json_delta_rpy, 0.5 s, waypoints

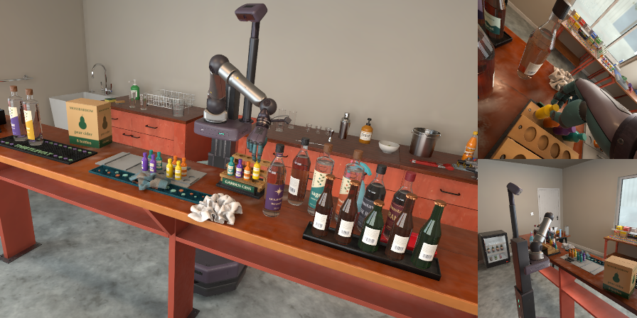R 513 427 166, 0 -1 -100, 100 1 0, 10, tips 15 35 124, 24 59 125, 6 59 125, -10 42 57, -22 42 51. Base. Camera 1826 819 674, -88 -32 -35, -37 92 9

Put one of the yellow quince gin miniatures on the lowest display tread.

{"arm": {"position": {"x": -1.1, "y": -0.5, "z": -5.9}, "rotation": {"roll": 0.0, "pitch": 0.1, "yaw": -0.5}, "grip": 0.00, "thumb": {"thumb_x": 1.4, "thumb_y": 7.8, "thumb_z": -2.4}, "index": {"index_x": -0.9, "index_y": -4.5, "index_z": -1.5}, "middle": {"middle_x": -0.1, "middle_y": -3.9, "middle_z": -2.0}, "ring": {"ring_x": -0.1, "ring_y": 0.2, "ring_z": 0.0}, "little": {"little_x": 0.3, "little_y": 0.0, "little_z": -0.1}}, "base": {"forward": 0.0, "left": 0.1, "turn_left": 0.0}}
